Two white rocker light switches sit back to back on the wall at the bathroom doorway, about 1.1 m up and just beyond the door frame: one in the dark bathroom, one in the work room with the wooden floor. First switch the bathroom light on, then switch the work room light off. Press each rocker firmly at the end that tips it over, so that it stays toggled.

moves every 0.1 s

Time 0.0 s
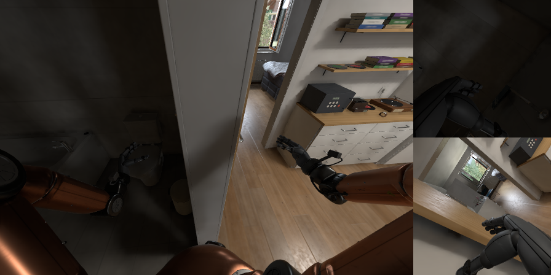C541 R573591350419483556550531581081t513490603i518589604m503590605r489590602e579532263 L429603351565493576576509436081t513510603i518411604m503411605r489410602e414541275

hold
Rt506503501i500503499m500501500
Rt531522501i501508497m500508499r500503499
Rt548548489i503521488m500521494r499511496
Rt542569472i504526481m500528489r497523487
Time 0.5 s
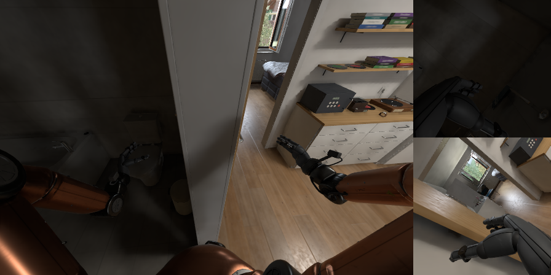C541 R573591350419483556550531581081t533501605i518594602m503595605r489592602e579532263 L429603351565493576576509436081t513510603i518411604m503411605r489410602e414541275

Rt509574461i504522481m500525486r496526483
Rt488553469i502512488m500518487
Ri501504496m501508493
Rt490508496i499500500m500501499r500503497
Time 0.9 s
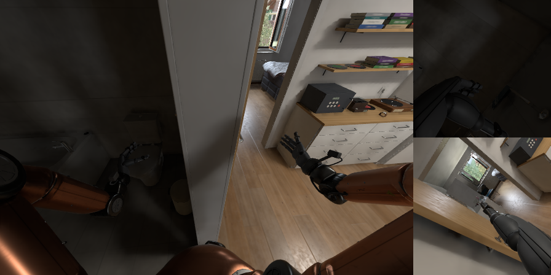C541 R573591350419483556550531581026t554583564i522617586m503627588r485620584e579532263 L429603351565493576576509436081t513510603i518411604m503411605r489410602e414541275

Rt495495505i494480515m500477514r500492507
Rt493482510i492451522m500438513r502454518
Rt485470509i494434516m501418483r505422498
Rt475463500i498448505m502438460r506428464
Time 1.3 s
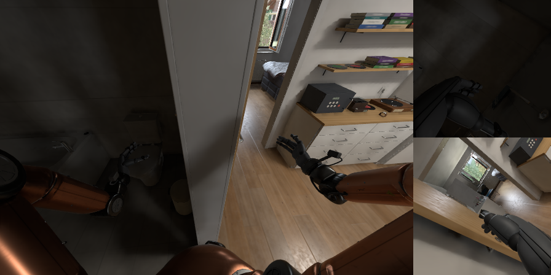C541 R573591350419483556550531581000t545574572i515584605m503581605r487590600e579532263 L429603351565493576576509436081t513510603i518411604m503411605r489410602e414541275

Rt477469496m501473462r504461458
Rt484480494i500491498m501495482
Rt493493497i500496499r500499493
Rt496498498i500496499r500500495
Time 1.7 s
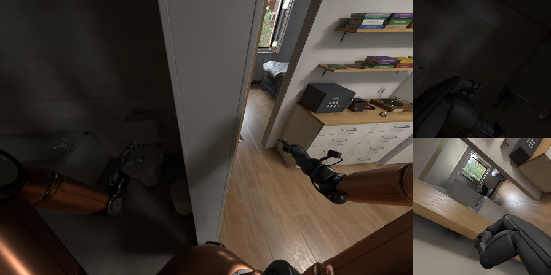C541 R573591350419483556550531581000t520539569i514544606m505537563r492533559e579532263 L429603351565493576576509436081t513510603i518411604m503411605r489410602e414541275

Rt499499499i500497499 Lt506497501i500497499m500499500
Rt499499499 Lt531478501i501492497m500492499r500497499
Rt499499499 Lt548452489i503479488m500481496r499489496
Lt542431472i504474481m500470487r497477488
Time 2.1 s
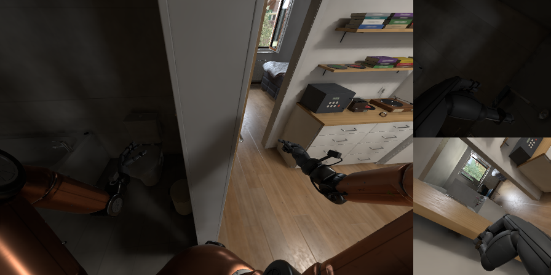C541 R573591350419483556550531581000t518538568i514541605m505537563r492533556e579532263 L429603351565493576576509436076t543491604i519402600m503401604r489406601e414541275

Lt509426461i504478481m500472483r496475483
Lt488448469i502488488m500485490
Lt482473485i501496496m500492493r499493493
Lt490492496i499500500m500498498
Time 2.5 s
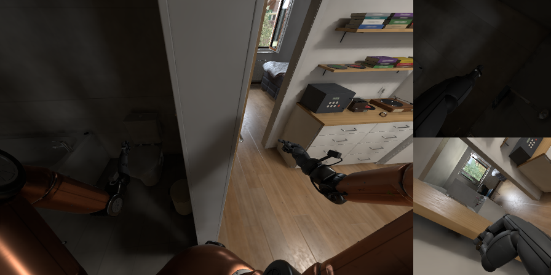C541 R573591350419483556550531581000t518537567i514541605m505537563r492533555e579532263 L429603351565493576576509436027t554418565i522383586m503374589r486381585e414541275

Lt495504504i494520515m500520512r500507507
Lt493517510i492549522m500561514r502544517
Lt485529509i494566516m501583485r505577498
Lt475536501i498552505m502564461r506572464
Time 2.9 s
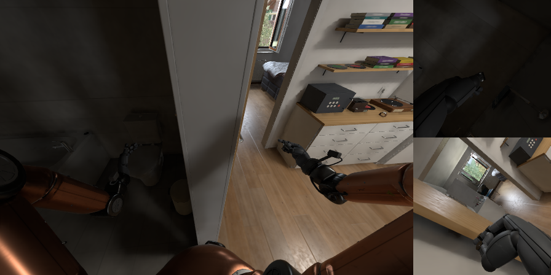C541 R573591350419483556550531581000t518537567i514541605m505537563r492533555e579532263 L429603351565493576576509436000t542431574i514428608m504435601r489427601e414541275

Lt477529496m501528462r503539456
Lt485519495
Lt492511498i500503499
Lt497503497i500503499r500500497
